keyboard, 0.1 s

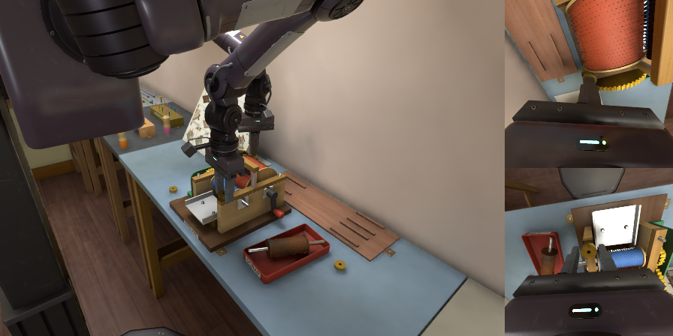R -56 444 647, 0 100 0, -58 0 82, 36. L 19 429 873, 0 100 0, -96 0 -29, 0. Base. Camera 1444, 2 49 87, 100 -4 0

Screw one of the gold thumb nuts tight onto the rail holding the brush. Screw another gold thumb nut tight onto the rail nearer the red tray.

R> a1 r1 q1 L> a1 r1
